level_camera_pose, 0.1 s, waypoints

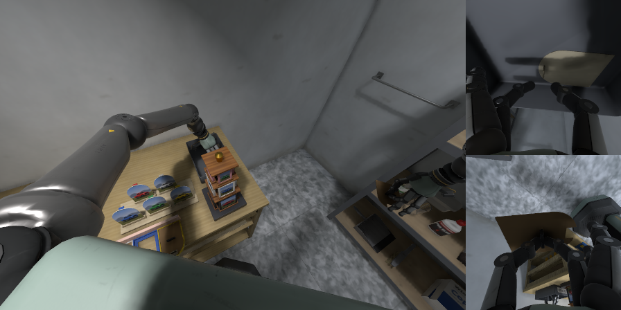R 675 613 294, -23 97 8, -35 0 -94, 0, tips 0 -11 143, 23 77 146, 0 6 146, -23 77 145. L -98 686 593, 34 94 6, -35 7 94, 26, tips 0 22 145, 23 -93 137, 0 -22 146, -23 -96 135. Base. Head 11 50. Camera 744, 0 77 64, 100 0 0
R669653323477597508465500406000t500500500i500500500m500500500r500500500 L475671398534594506465507594026t500500500i500500500m500500500r500500500 B500500500 E500500

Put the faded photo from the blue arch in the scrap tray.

Rt500513494m500478488r500499500 L476652398534594506465507594030t500502500i500492493m500498500r500494494 E498500
